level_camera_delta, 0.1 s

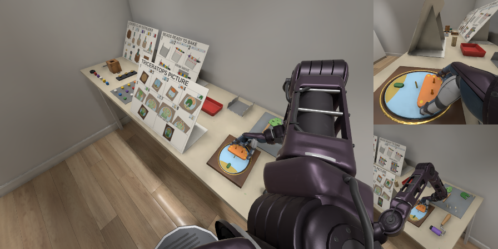R 231 528 333, -51 77 -39, -62 -1 79, 53, tips 13 -5 104, 12 83 106, 5 37 58, -8 35 52, -18 34 47. Base. Camera 552, 0 74 68, 100 0 0

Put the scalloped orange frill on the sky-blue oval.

R500500500500500500499t500499500i500501500m500500501r500499501l500500500 B500500500
